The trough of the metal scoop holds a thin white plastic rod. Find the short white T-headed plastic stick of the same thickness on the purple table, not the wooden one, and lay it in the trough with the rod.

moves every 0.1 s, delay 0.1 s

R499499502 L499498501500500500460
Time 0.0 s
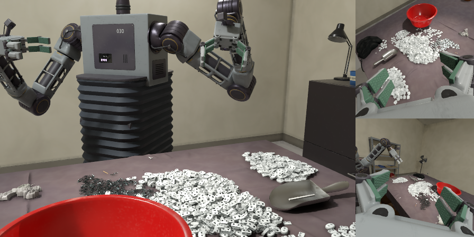C513 R381506522591507459459512410112e333568621 L531518501483573434402491515112e566548604

L496503498501498500460
L490510494503496501460
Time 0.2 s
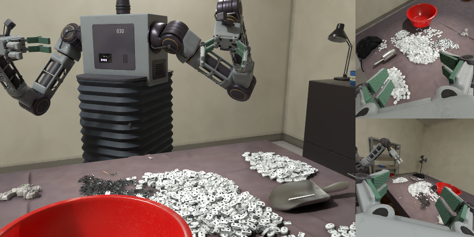C513 R381506522591507459459512410112e333568621 L531518501483574434401490514110e566548604

R500498501 L482519488506493501460
L474526484508490501460
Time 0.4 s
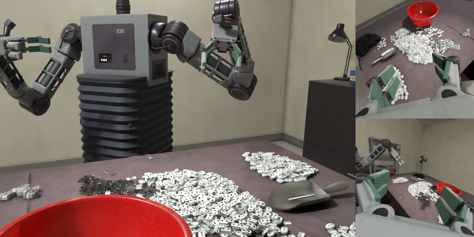C513 R381506522591507459459512410112e333568621 L528521499485575436401489510078e566547603

L466530483509487501470
L461532486509486502500
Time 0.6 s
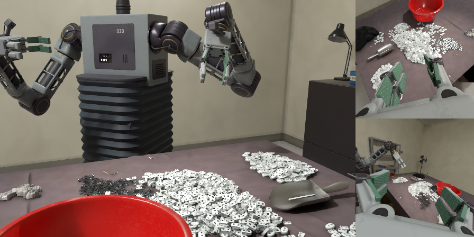C513 R381506522591507459459512410112e333568621 L522528495490579440401488502045e569544600

L460532489509486501500
L461530493509487501500
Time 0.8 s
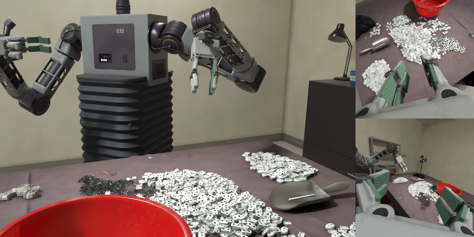C513 R381506522591507459459512410112e333568621 L514535492495583445401488490040e572538593

L463527496508488501500e509461458
L466525499506488501500
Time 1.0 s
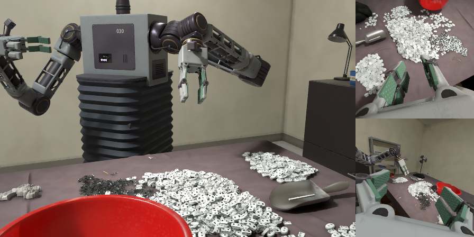C513 R381506522591507459459512410112e333568621 L506541491500587450403489480040e574531585

L468524501506489500500
L472521503505490500500
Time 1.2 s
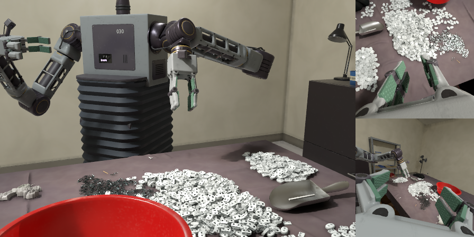C513 R381506522591507459459512410112e333569621 L498549490505589456405490469040e575519572

L477518504504492500500e495469468
L481516505504493500500e495472473
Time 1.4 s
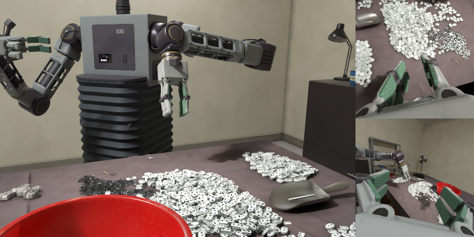C513 R381506522591507459459512410112e333569621 L494552491508591458407492464040e575515568

L482514505503494501500e491467473
L482514506503494500500
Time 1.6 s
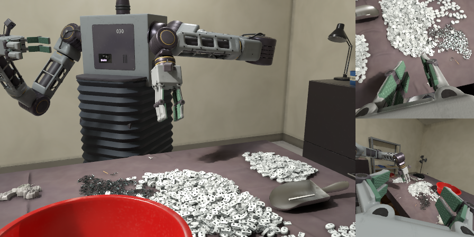C513 R381506522591507459459512410112e333568621 L490556492510592461409493459040e574509563

L484515507503493500500
L486516508503493500500e482448473
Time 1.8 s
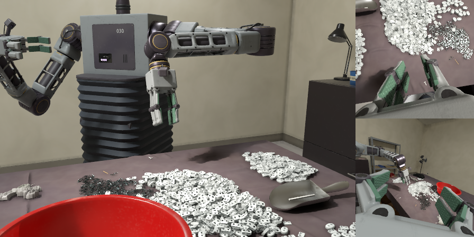C513 R381506522591507459459512410112e333568621 L487559493512592464411494455040e572501557

L486516508504493500500e478451473
L486516508503493500500
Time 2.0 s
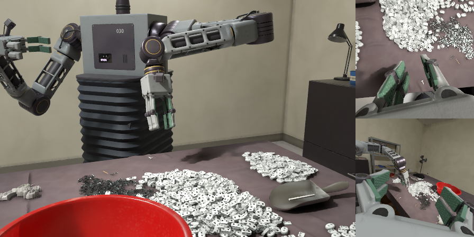C513 R381506522591507459459512410112e333568621 L484563494515593466414496450040e568490551

L484521511504493500500
L485527515503493499500
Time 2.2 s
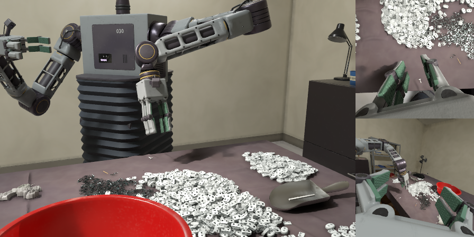C513 R381506522591507459459512410112e333568621 L481567496517594470416497445040e563481546

L488528516503495499500
L493522514
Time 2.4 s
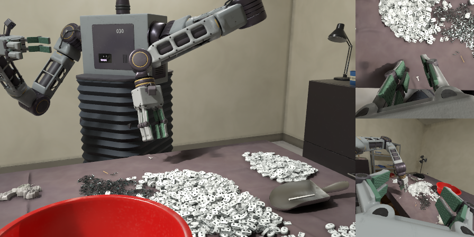C513 R381506522591507459459512410112e333568621 L478574499520594473419500441040e556475540

L498513509500499501500
hold
